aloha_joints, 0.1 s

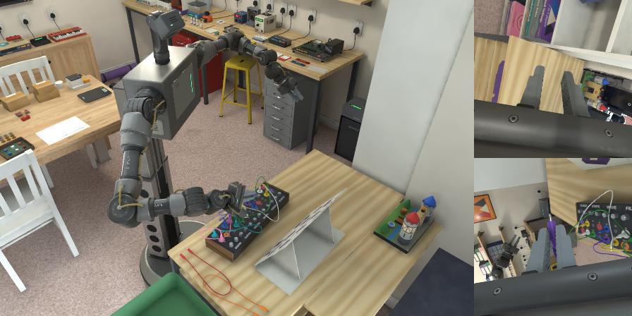R joints 13 58 -13 111 -49 10 -45, 508 -296 1123, 48 77 -42, -10 -43 -90, 10. L joints 69 78 -82 109 -36 -27 -4, 573 500 1126, 71 0 -71, 66 -34 66, 24. Torso joints 924. Base. Camera 755 -1297 2115, -23 75 -62, 96 28 -2
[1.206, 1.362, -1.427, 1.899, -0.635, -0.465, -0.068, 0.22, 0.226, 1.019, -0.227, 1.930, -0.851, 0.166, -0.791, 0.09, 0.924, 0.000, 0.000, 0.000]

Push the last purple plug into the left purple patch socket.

[1.205, 1.362, -1.427, 1.899, -0.634, -0.464, -0.069, 0.22, 0.329, 0.933, -0.261, 1.944, -0.930, 0.252, -0.537, 0.00, 0.924, 0.000, 0.000, 0.000]
